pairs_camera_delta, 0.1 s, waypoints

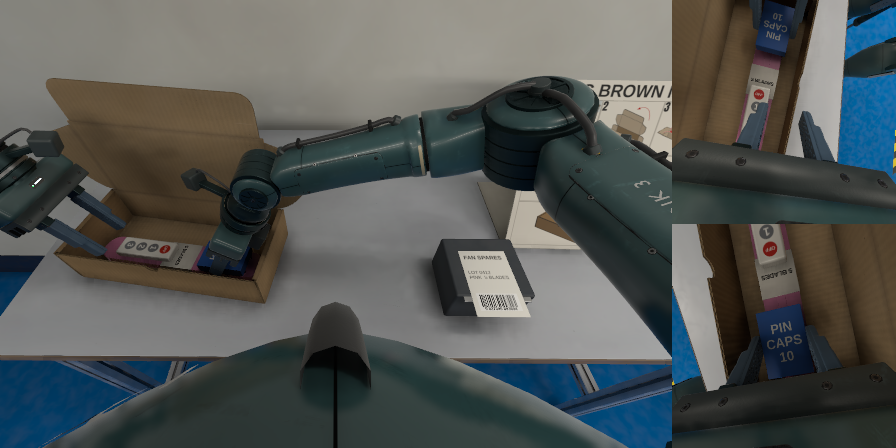R -196 53 538, -48 52 71, 15 -75 65, 53. L -353 17 470, 47 61 63, -14 76 -63, 40. Base. Head 0 50. Camera 496, 0 -64 -77

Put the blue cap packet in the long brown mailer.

R: position x=+1 y=+7 z=+11 rotation rx=+0.3 ry=+0.1 rz=+0.2 grip=+19 | L: position x=+0 y=-2 z=+0 rotation rx=+0.1 ry=+0.3 rz=-0.5 | base forward=+0 left=+0 turn_left=+0.0 | head pan=-0.1 tilt=-0.2
